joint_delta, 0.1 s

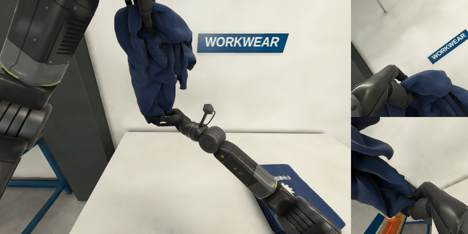R joints 54 21 -47 94 -122 22 -94, 563 73 450, 0 100 5, 100 -1 6, 0, tips 16 37 125, 21 50 126, 5 50 126, -12 47 122, -28 49 109. L joints 107 16 -45 88 34 -92 42, 541 63 743, 69 -8 -71, -71 8 -70, 10, tips 17 -26 125, 22 -51 126, 7 -50 127, -13 -49 122, -27 -49 110. Torso joints 389. Base. Head 0 29. Camera 84 -1 708, 88 0 -48, 0 -100 0

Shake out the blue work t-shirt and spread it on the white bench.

R563548472514541528450500t503533484i498481491m500491495r500501500l500500500 L474546522529528494478491t502464486i497519491m498511494r502505497l500500500 B500500500
